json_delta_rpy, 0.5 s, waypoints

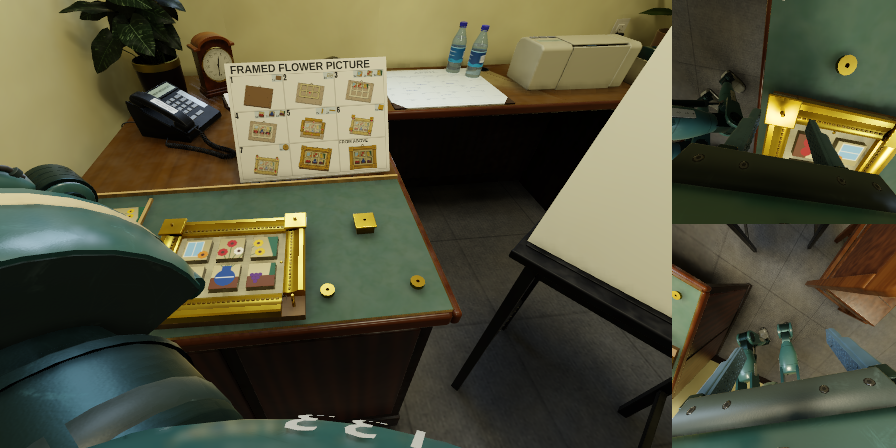R 373 -185 1047, 0 0 -100, 0 -100 0, 110. L 137 498 828, 0 0 -100, 76 65 0, 62. Base. Head 37 43. Camera 95 50 1274, 58 44 -68, 61 -80 0

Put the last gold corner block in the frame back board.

{"right": {"position": {"x": 0.2, "y": 0.1, "z": -0.1}}, "left": {"position": {"x": 177.8, "y": -71.3, "z": 8.4}, "rotation": {"roll": -0.2, "pitch": 0.2, "yaw": -35.9}}, "base": {"forward": 0.2, "left": 0.1, "turn_left": 0.0}, "head": {"pan": -0.1, "tilt": 0.0}}
